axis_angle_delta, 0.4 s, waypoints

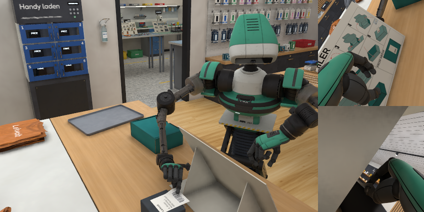R 731 -93 81, 81 41 -41, 21 45 87, 0, tips 16 42 123, 19 52 126, 6 44 66, -10 40 59, -21 40 53. L 572 166 187, 1 -2 -100, -25 97 -2, 30, tips 15 -24 124, 24 -69 125, 6 -69 125, -10 -40 66, -21 -39 59. Base. Camera 1446 244 706, -82 -46 -35, -48 88 -2

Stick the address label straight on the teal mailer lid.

right position: 0.2 -0.2 1.2; rotation: 0.79 -0.59 0.17 2.8; thumb: 0.1 1.0 -0.4; index: 0.1 -1.5 -0.6; middle: 0.0 0.1 -0.3; ring: 0.0 0.1 -0.3; little: 0.0 0.1 -0.3
left position: 0.0 0.0 0.0; thumb: 0.0 0.0 -0.1; index: 0.0 0.0 0.0; middle: 0.0 0.0 0.0; little: 0.0 0.1 0.0
base: 0.0 0.0 0.0
